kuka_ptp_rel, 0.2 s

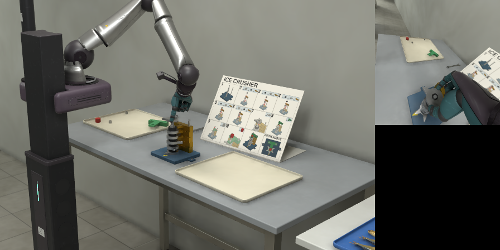R joints 29 54 -40 102 -116 -81 40, 319 -249 167, -19 20 -96, 75 66 -1, 27, tips 16 18 124, 15 74 125, 6 45 62, -10 43 56, -22 42 50. Torso joints 860. Base. Camera -1142 -1862 813, 66 69 -30, 72 -69 0

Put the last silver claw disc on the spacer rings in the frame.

PTP_REL {A1 0.52, A2 1.44, A3 0.62, A4 -0.40, A5 0.79, A6 0.60, A7 -0.81}
GRIP(11.3)
